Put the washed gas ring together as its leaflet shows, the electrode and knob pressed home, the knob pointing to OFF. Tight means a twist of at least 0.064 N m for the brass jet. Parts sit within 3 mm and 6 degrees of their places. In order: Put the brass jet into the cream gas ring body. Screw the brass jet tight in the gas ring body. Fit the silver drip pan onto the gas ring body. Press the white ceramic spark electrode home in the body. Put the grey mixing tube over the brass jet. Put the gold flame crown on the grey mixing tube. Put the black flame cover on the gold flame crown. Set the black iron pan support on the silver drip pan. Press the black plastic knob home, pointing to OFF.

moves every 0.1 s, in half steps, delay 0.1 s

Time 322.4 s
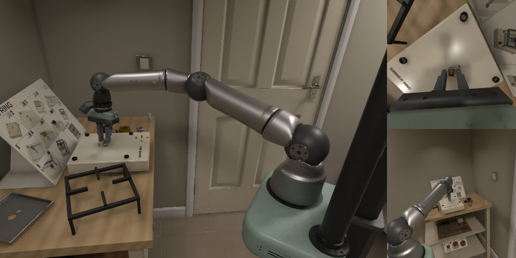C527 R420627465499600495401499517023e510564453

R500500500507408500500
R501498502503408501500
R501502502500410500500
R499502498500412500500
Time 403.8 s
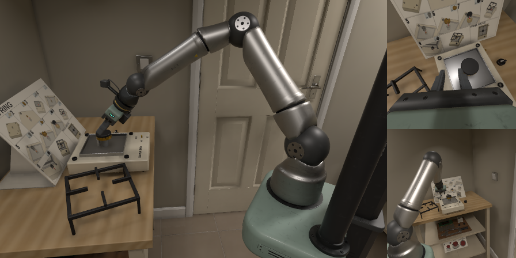C527 R426606443438578504506499600032e541517449

R526514397501464481500
R525524400502464483500
R525532400502464483500
R526538404502466483500
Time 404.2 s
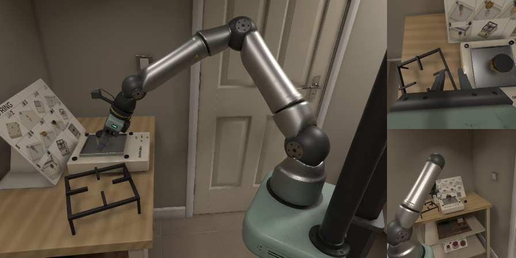C527 R432610421450586490478499598032e539521453

R523542413503468485500
R521542424504472486500
R515538443503478489500
R509530460502484492500
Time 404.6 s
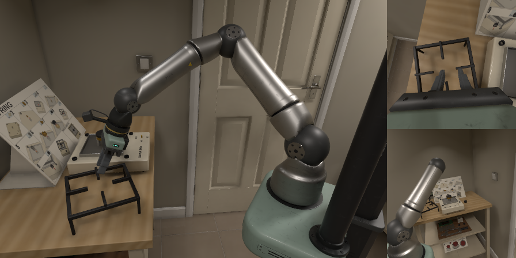C527 R437619404463591483458500591032e531527452

R503520477
R500512493501498497500
R500506500
hold
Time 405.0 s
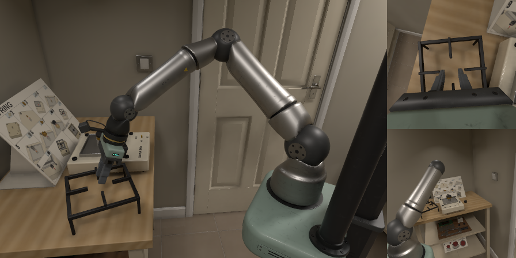C527 R437623401466592482454500589032e529529451

R499500498
hold
hold
R500504500
R497510499
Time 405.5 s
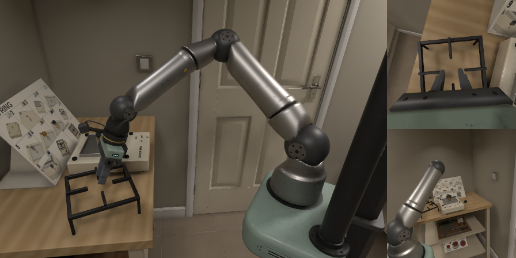C527 R437623401465592482455500589032e528529451

R496516498
R496520498
R497520499
R497518499
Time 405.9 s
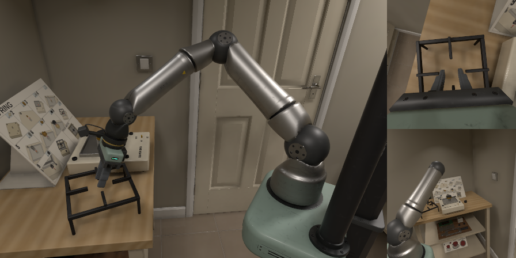C527 R436627401466592482455500589032e526531451

R496514498
R497508499500500500512
hold
R501502502
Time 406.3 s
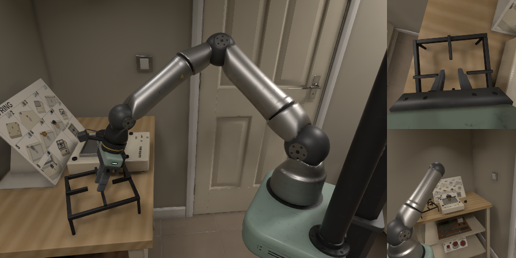C527 R436629400466592482454500589044e525532450

hold
R500500500500500500520
R500502500
hold
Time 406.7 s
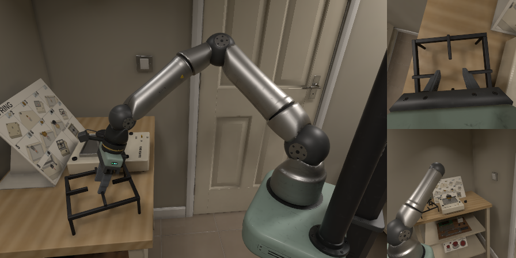C527 R436629401466592482455500589055e525532450

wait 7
R500496500
R500486500
R499468505
R497450511499502503500
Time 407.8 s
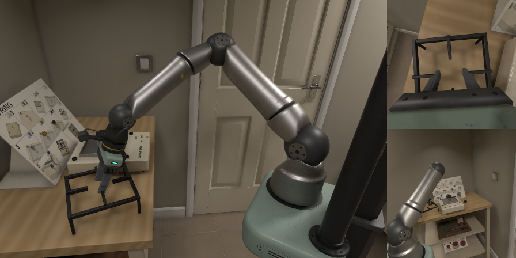C527 R436627401466592482455500589055e526531451

R495438519499506503500
R493428527500508500500
R490422536500510500500
R491422540500510500500
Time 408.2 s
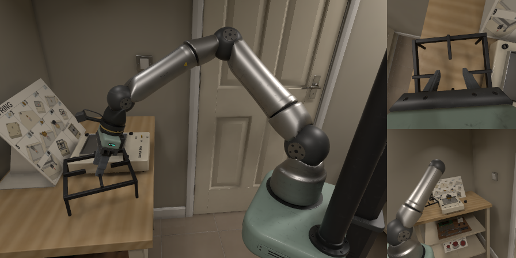C527 R434612407464592484460500592055e532526452

R490430547500510500500
R486440556501510502500
R484456565499510503500
R482472573498510501500
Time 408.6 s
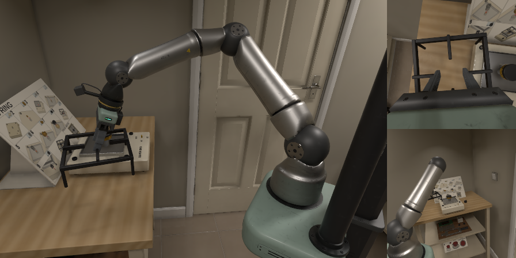C527 R431599419463592487467500594055e536525454

R480488581500510500500
R479498584501510502500
R482506584501510502500
R483512586500512500500
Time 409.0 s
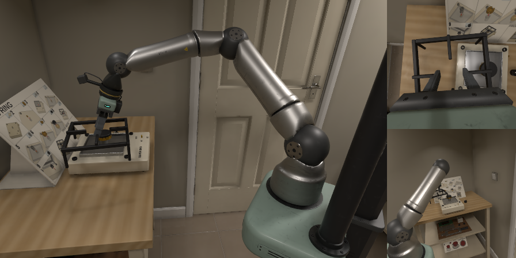C527 R426599438462592490474500597055e536530459

R482516584500512500500
R481518583501510502500
R482520577501510502500
R484520569500510500500
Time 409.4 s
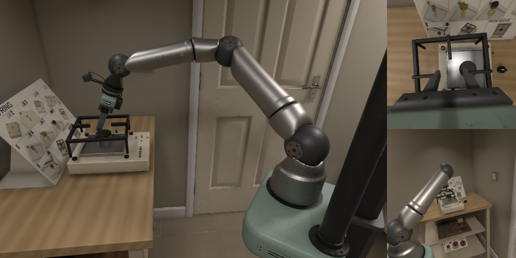C527 R421604456462592493483500598055e533537463

R489518553500506500500
R493514536501504502500
R497510518
R500504507
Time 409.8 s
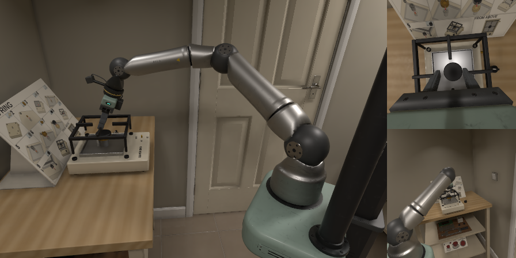C527 R419609465461592495486500599055e531542465

R501500502
hold
hold
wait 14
R500500500
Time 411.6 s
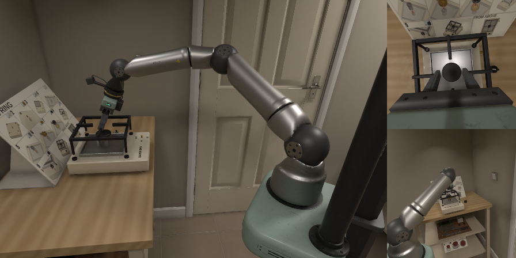C527 R419609465461592495486500599055e531542465

R500506500499502498500
R500512500
R501514497
R502514499
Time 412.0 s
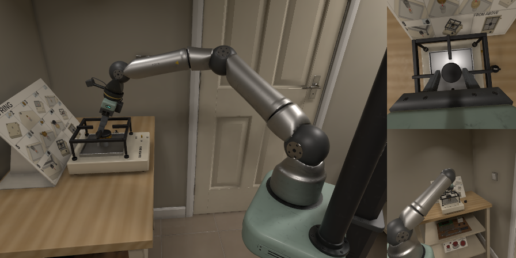C527 R419613465462592495487500599055e530543465

R500512500
R500508500
R502504499
hold
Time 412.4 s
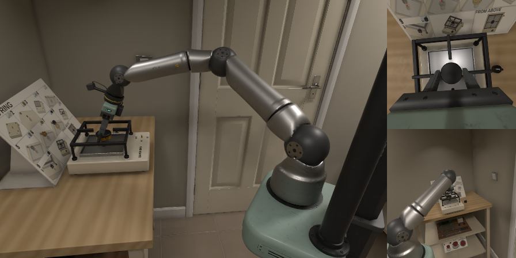C527 R419615465462592495487500599055e530544466

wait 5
R500502500500500500490
R500502500500500500490
R500502500500500500490
hold
hold
R500500500500500500491
hold
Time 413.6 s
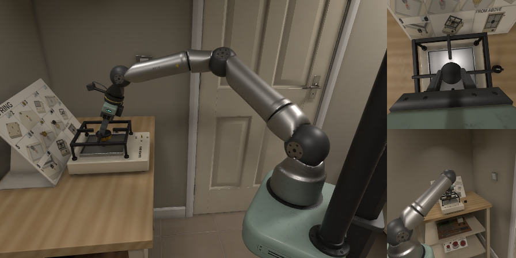C527 R419615465462592495487500599045e530545466

hold
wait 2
R502494499
R503488501
R504476507499498503500
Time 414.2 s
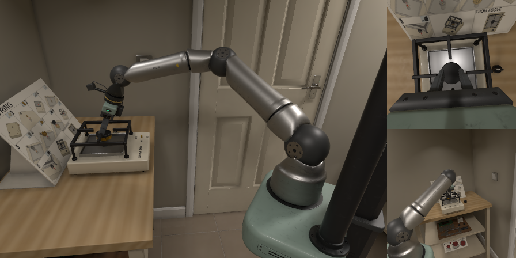C527 R419614465462592495487500599036e531544466

R503468517499498505500
R503466537498498508500
R502468556500496512516
R503478577497494515500
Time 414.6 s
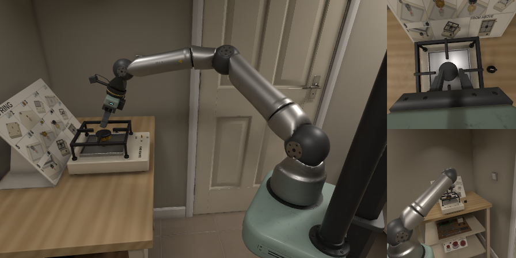C527 R420607471457590493485500599036e535544469

R503488593497492518500
R502498600497492518500
R502506596497492518500
R502524587498492520500
